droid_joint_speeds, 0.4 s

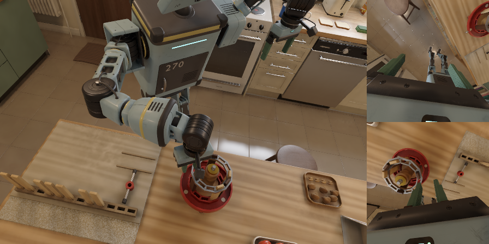R joints 113 36 -93 77 -82 95 51, 554 -242 313, 1 0 -100, -17 -99 0, 30. L joints -2 142 39 108 142 -87 42, 352 251 495, 0 0 -100, 0 -100 0, 110. Torso joints 499. Base. Camera 798 -477 986, -49 36 -79, 50 86 9

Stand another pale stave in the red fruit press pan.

[-0.09, 0.74, 0.03, 0.45, -0.12, -0.02, -1.13, 0.73, 0.00, 0.00, 0.00, 0.00, 0.00, 0.00, 0.00, 0.00, 0.000, 0.000, 0.000, 0.000]
